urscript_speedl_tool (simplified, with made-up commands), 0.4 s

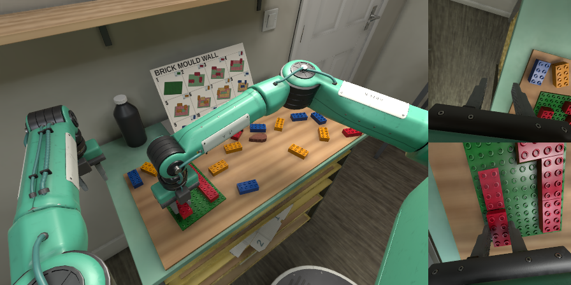R -113 546 309, 0 100 1, 79 0 62, 30. L -360 490 358, 0 100 0, 79 1 62, 44. Camera 600, -3 70 72, 100 4 0

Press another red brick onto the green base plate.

right: speedl(in_tool([0.005, 0.001, 0.030, 0.00, 0.00, 0.00]), a=5)
right: rq_move(208)
left: speedl(in_tool([0.000, 0.000, 0.000, 0.00, 0.00, 0.00]), a=5)
left: rq_move(152)
